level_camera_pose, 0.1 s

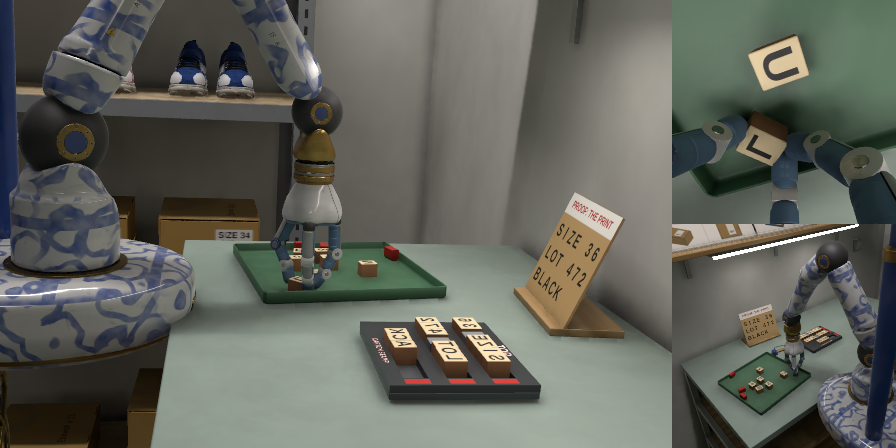R -23 342 1194, 0 100 0, 83 0 -57, 19, tips 0 -35 146, 8 5 147, -7 4 148. Base. Camera 372, 1 21 98, 100 -5 0
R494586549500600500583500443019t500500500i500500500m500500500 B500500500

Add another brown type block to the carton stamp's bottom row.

R494583549500600500583500444004t500507498i498495498m501495498
